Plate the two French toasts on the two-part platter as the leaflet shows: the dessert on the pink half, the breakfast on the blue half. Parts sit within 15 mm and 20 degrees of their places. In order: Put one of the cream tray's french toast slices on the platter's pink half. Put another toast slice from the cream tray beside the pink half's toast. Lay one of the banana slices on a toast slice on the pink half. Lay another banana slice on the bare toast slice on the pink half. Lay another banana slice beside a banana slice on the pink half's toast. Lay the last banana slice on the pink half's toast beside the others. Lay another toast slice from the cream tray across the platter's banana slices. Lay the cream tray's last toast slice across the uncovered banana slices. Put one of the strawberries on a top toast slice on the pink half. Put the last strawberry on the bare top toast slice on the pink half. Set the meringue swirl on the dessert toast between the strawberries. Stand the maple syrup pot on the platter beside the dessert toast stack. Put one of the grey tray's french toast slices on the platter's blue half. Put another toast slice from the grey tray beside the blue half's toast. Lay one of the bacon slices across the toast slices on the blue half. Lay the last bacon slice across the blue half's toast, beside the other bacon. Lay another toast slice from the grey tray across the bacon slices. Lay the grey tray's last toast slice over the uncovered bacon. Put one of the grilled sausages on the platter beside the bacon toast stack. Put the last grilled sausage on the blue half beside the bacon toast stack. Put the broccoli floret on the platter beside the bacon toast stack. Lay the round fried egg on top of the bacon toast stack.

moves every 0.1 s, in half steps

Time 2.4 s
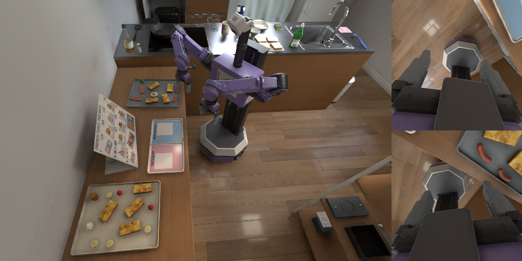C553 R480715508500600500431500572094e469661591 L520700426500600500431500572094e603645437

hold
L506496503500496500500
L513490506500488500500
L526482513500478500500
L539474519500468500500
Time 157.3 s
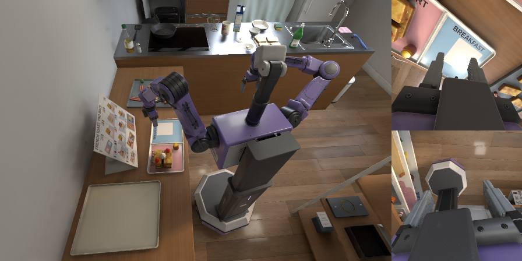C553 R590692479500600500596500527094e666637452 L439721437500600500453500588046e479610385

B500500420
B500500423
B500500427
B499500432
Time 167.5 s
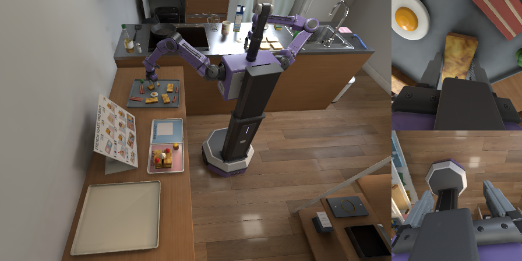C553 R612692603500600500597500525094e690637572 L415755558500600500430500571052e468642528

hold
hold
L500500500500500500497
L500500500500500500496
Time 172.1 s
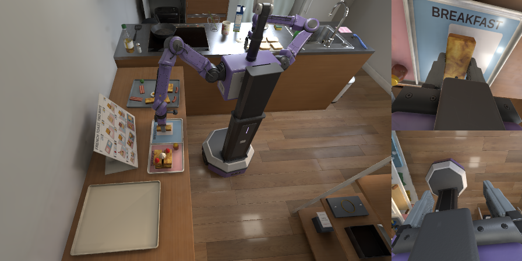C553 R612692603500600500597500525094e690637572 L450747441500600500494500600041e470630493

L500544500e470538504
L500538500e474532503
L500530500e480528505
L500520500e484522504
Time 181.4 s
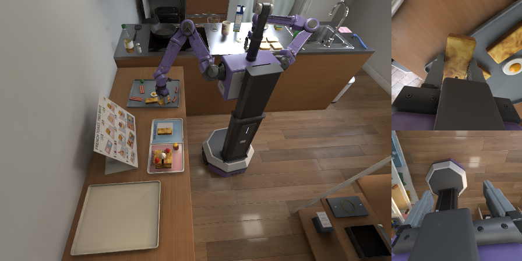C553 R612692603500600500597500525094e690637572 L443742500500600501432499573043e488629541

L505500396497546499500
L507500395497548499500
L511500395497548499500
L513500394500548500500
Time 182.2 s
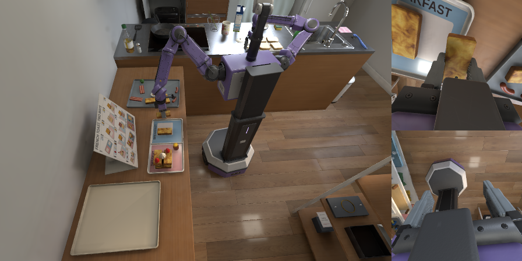C553 R612692603500600500597500525094e690637572 L447742466500600501478499598043e474629519

L514512432498530501500
L511520450498522501500
L506518471
hold
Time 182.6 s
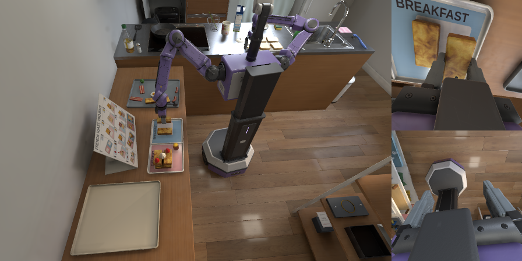C553 R612692603500600500597500525094e690637572 L448745457500600500493500600043e471630512

hold
L502500499500502500500
hold
hold
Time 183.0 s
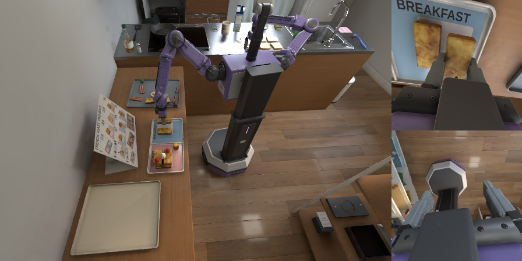C553 R612692603500600500597500525094e690637572 L449745456500600500494500600043e470631511

hold
L500516500
L500534500499498498500
L500544500
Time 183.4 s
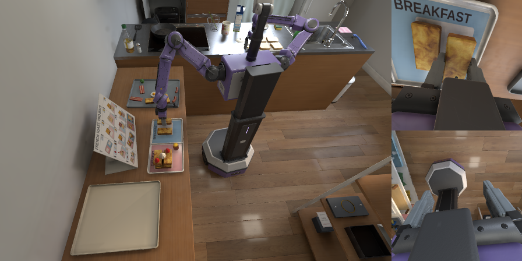C553 R612692603500600500597500525094e690637572 L449748456500600500494500600043e469632510

L500546500
L500538500
L500530500
L501520502
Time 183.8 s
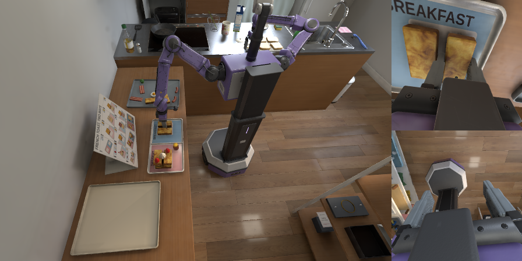C553 R612692603500600500597500525094e690637572 L449755456501600500493500600043e467635507

L500512500
L500506500
hold
hold
L500502500500500500510
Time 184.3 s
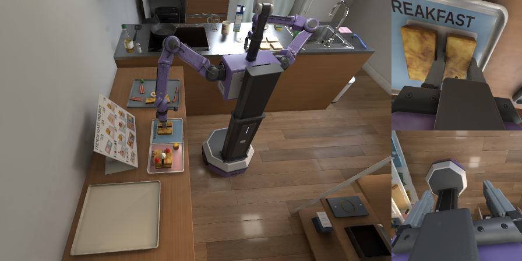C553 R612692603500600500597500525094e690637572 L448755456501600500493500600043e466635506

L500502500500500500508
hold
hold
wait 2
L500484500e504496511
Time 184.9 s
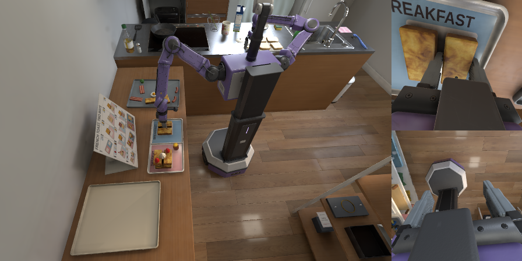C553 R612692603500600500597500525094e690637572 L448756456501600500493500600051e466636506

L498466501e512486521
L497442506501496502500e523476535
L491430517501490502500
L476436539500478500500
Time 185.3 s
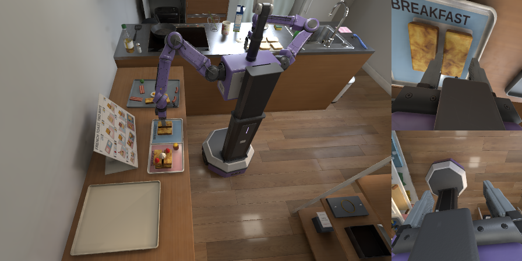C553 R612692603500600500597500525094e690637572 L448747457500600500490500600051e469632511

L463452560502466499500
L452474578502458499500
L449488584500454500500
L447496585500454500500
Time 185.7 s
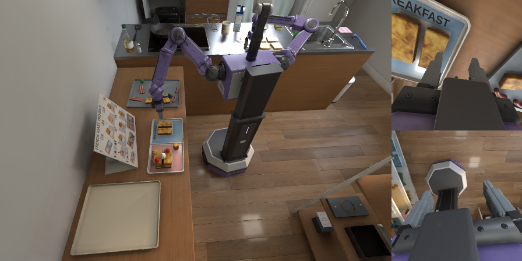C553 R612692603500600500597500525094e690637572 L440742470500600500468500595051e473630520

L447500585500454500500
L446500586500454500500e511516551
L447502588500452500500e511520551
L447502588503452501500e509520548
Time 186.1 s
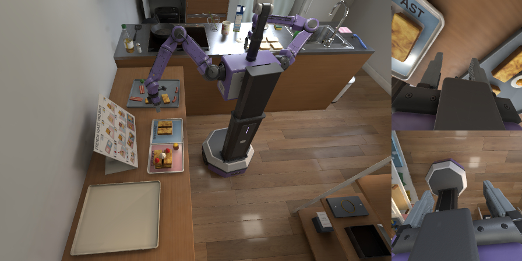C553 R612692603500600500597500525094e690637572 L431742484500600500444501583051e475633529

L447502588501452502500
L447502585501452502500
L447502585500452500500
L447502585500452500500
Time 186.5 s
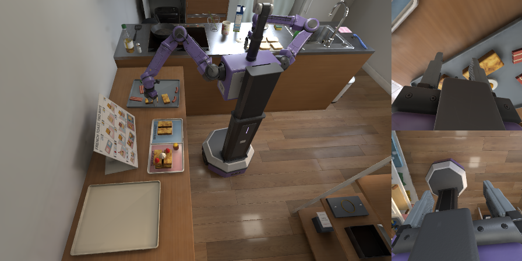C553 R612692603500600500597500525094e690637572 L423743498500600500424500565051e477636536

L448502587500452500500
L448500587501454502500e504528532
L447500588501454502500e501530530
L447500585501452502500e499532526
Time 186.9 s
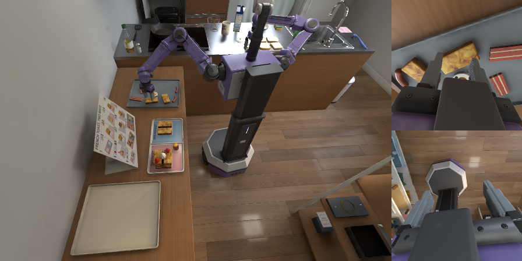C553 R612692603500600500597500525094e690637572 L414743512500600499410500543051e477641542

L446502586501452502500e495534524
L447502585501452502500e493536520
L447502585500452500500e491538517
L448502587500452500500e489538513
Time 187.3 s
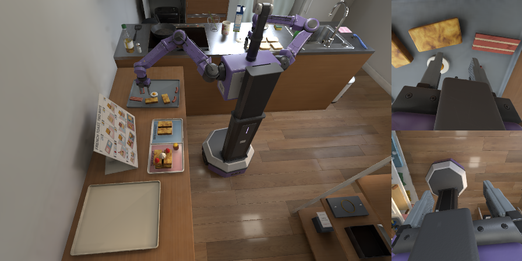C553 R612692603500600500597500525094e690637572 L405743526500600499401500517051e477646545

L447502585500452500500e483540507
L447502585501452502500e482542505
L447504585501454502500e481546504
L452522578501458502500e477554500
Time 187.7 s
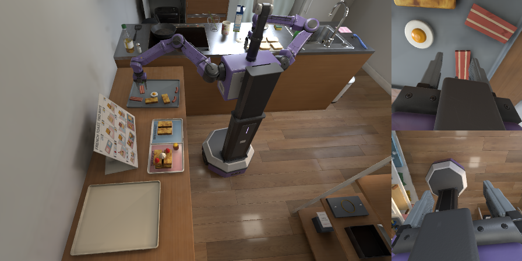C553 R612692603500600500597500525094e690637572 L397744540500600499400500491051e474653547

L458540568501462502500e473564497
L468550553501470502500
L476546539501478502500
L485530522
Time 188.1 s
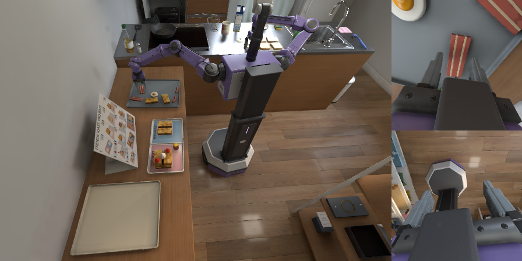C553 R612692603500600500597500525094e690637572 L392751548500600499403500474051e470663546

hold
hold
hold
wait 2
L500500500
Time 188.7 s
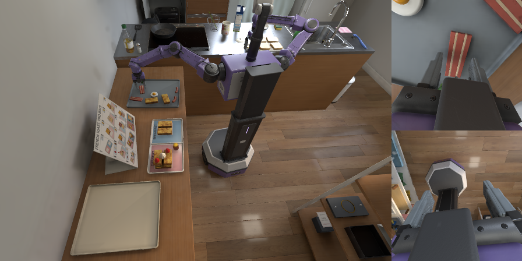C553 R612692603500600500597500525094e690637572 L391752549500600499404499473051e469665546

L500502500
L500506500502500499500
L500510500502500499497
L498514501
L498514501502500499497
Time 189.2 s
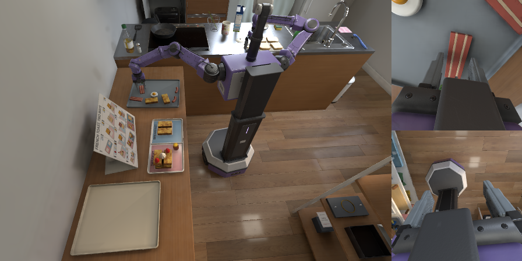C553 R612692603500600500597500525094e690637572 L391753549500600500404500473048e469666545

L498514501
L500514500500500500497
L500514500
L500512500
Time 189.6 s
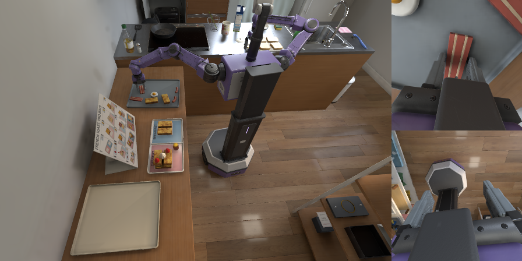C553 R612692603500600500597500525094e690637572 L391756549500600500404500473042e468668545

hold
hold
hold
L502500499500500500497
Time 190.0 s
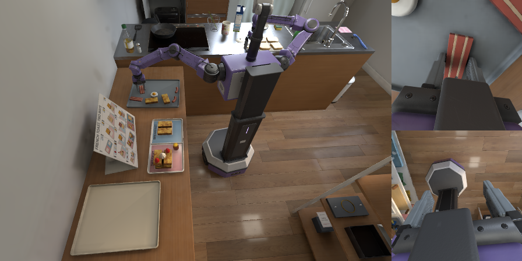C553 R612692603500600500597500525094e690637572 L391757549500600500404500473042e468668545

hold
L500498500500500500497
L500498500
L500498500500500500497
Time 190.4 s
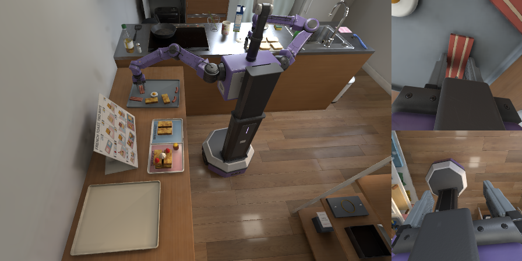C553 R612692603500600500597500525094e690637572 L391757549500600500404500473036e468668545

hold
hold
hold
L500484500
L502464499500500500497
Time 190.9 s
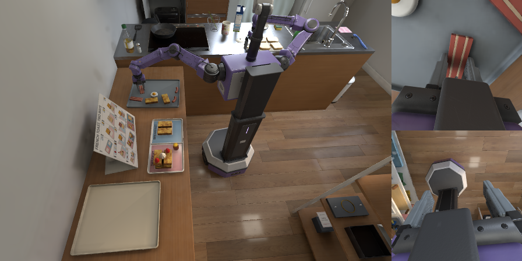C553 R612692603500600500597500525094e690637572 L391756549500600500404500473034e468668545

L506440490500500500496
L514426476500500500509
L530432444500502500497e528432509
L547450409500506500500e532428507
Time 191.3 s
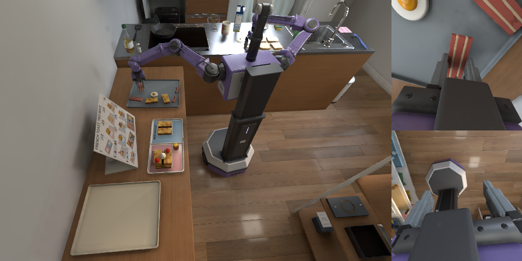C553 R612692603500600500597500525094e690637572 L393746546500600500404500473032e471659545

L560472383500508500500e530434504
L566486370499508498496e523444496
L570494365499508498509
L570496365499508498509
